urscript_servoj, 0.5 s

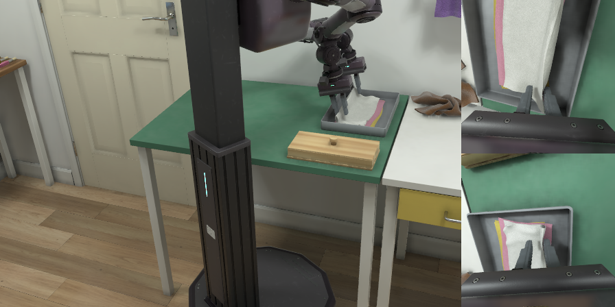R joints 66 -18 -119 49 -71 -13 131, 425 54 48, 10 -24 -97, -52 81 -25, 20. L joints 31 8 -11 50 -51 -58 88, 590 151 48, 14 -21 -97, -52 82 -26, 20. Torso joints 850. Base. Camera -806 -1171 862, 46 74 -49, 82 -56 -7
servoj([1.1589, -0.3173, -2.0810, 0.8499, -1.2407, -0.2307, 2.2877]) # right
rq_move(208) # right
servoj([0.5390, 0.1443, -0.1964, 0.8676, -0.8912, -1.0193, 1.5297]) # left
rq_move(208) # left
set_torso([0.850])
set_base([0.000, 0.000, 0.0000])

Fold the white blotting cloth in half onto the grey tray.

servoj([1.1914, -0.2973, -2.0423, 0.9667, -1.2493, -0.2787, 2.3603]) # right
servoj([0.5125, 0.1723, -0.1581, 0.9554, -1.0148, -1.0738, 1.6246]) # left
